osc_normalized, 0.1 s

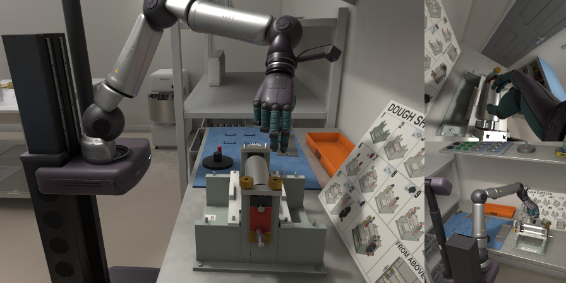R 534 -219 213, 0 0 -100, -22 -98 0, 36, tips 15 22 125, 24 73 126, 6 72 125, -10 40 66, -21 39 60. Base. Camera 450 -843 439, -9 94 -34, 100 8 -2

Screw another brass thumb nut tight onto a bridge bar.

[0.030, 0.141, -0.026, -0.001, 0.000, 0.107, 0.25, 0.000, 0.000, 0.000, 0.000, 0.000, 0.000, 0.000, 0.000, 0.000, 0.000, 0.000, 0.000, 0.000, 0.000, 0.000, 0.000, 0.000, 0.000]
